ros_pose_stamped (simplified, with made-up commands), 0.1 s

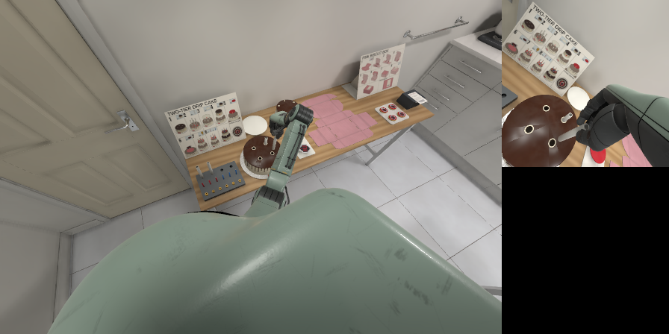R 426 -560 1037, -2 -5 -100, 94 -35 0, 8, tips 19 40 149, 31 67 150, 8 68 150, -14 50 73. Base. Head -44 60. Camera 78 -47 1751, 36 -34 -87, -69 -72 0
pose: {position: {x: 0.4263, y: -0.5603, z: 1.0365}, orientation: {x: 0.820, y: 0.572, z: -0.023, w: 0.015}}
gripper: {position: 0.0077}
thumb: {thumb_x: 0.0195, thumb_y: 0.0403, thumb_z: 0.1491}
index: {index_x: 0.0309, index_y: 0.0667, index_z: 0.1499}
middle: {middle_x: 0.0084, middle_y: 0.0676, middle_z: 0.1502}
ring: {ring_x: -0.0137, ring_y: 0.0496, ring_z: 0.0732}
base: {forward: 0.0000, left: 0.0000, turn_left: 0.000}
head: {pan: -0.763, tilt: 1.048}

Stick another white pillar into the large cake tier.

pose: {position: {x: 0.4197, y: -0.5501, z: 1.0283}, orientation: {x: 0.820, y: 0.572, z: -0.023, w: 0.015}}
gripper: {position: 0.0000}
thumb: {thumb_x: 0.0196, thumb_y: 0.0443, thumb_z: 0.1482}
index: {index_x: 0.0308, index_y: 0.0657, index_z: 0.1497}
middle: {middle_x: 0.0082, middle_y: 0.0660, middle_z: 0.1496}
ring: {ring_x: -0.0136, ring_y: 0.0497, ring_z: 0.0731}
